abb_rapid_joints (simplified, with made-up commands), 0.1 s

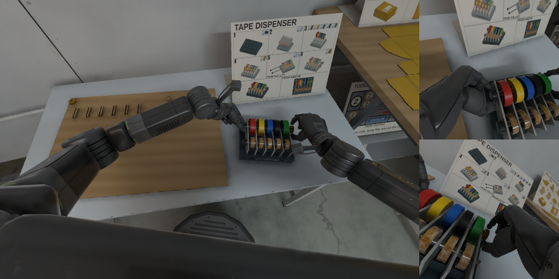R joints 23 60 -52 115 -5 -40 79, 476 -241 66, 40 16 -90, 91 5 41, 17, tips 15 24 124, 15 70 125, 7 44 70, -10 40 62, -22 40 56. L joints 47 21 -64 91 45 -56 84, 474 -62 62, -24 -68 -70, -93 -5 37, 15, tips 16 -25 125, 15 -68 125, 7 -42 71, -10 -41 64, -22 -41 57. Torso joints 298. Base. Head 7 58. Camera 77 7 622, 50 7 -87, 12 -99 -1
T_ROB_R: MoveAbsJ [22.8,59.9,-52.1,115.4,-5.3,-39.7,78.8], v10, fine, tool0;
T_ROB_R: g_MoveTo 17.5;
T_ROB_R: Set_thumb [14.8,24.3,124.0];
T_ROB_R: Set_index [15.0,69.5,125.4];
T_ROB_R: Set_middle [6.8,44.0,70.2];
T_ROB_R: Set_ring [-9.8,40.5,62.1];
T_ROB_R: Set_little [-21.7,39.6,56.3];
T_ROB_L: MoveAbsJ [47.0,21.4,-64.2,91.5,45.5,-56.2,83.7], v10, fine, tool0;
T_ROB_L: g_MoveTo 14.7;
T_ROB_L: Set_thumb [15.5,-25.4,124.6];
T_ROB_L: Set_index [15.4,-68.2,125.2];
T_ROB_L: Set_middle [6.5,-41.9,71.3];
T_ROB_L: Set_ring [-9.9,-41.0,63.5];
T_ROB_L: Set_little [-22.2,-40.7,57.4];
Set_torso [297.9];
Set_base [0.0,0.0,0.0];
Set_head [7.2,57.8];

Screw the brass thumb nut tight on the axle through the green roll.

T_ROB_R: MoveAbsJ [6.1,53.3,-38.9,113.0,-35.5,-32.0,92.1], v800, fine, tool0;
T_ROB_R: g_MoveTo 17.1;
T_ROB_R: Set_thumb [14.9,23.8,124.1];
T_ROB_R: Set_index [15.0,68.9,125.3];
T_ROB_R: Set_middle [5.8,44.0,72.2];
T_ROB_R: Set_ring [-9.8,40.5,64.1];
T_ROB_R: Set_little [-21.7,39.6,58.3];
T_ROB_L: MoveAbsJ [50.9,18.0,-62.3,81.4,62.4,-63.6,78.4], v500, fine, tool0;
T_ROB_L: g_MoveTo 14.6;
T_ROB_L: Set_thumb [15.5,-25.5,124.6];
T_ROB_L: Set_index [15.3,-67.9,125.1];
T_ROB_L: Set_middle [6.5,-42.9,73.3];
T_ROB_L: Set_ring [-9.9,-40.7,64.8];
T_ROB_L: Set_little [-21.9,-39.8,58.2];
Set_base [0.0,-0.1,0.0];
Set_head [7.0,57.8];
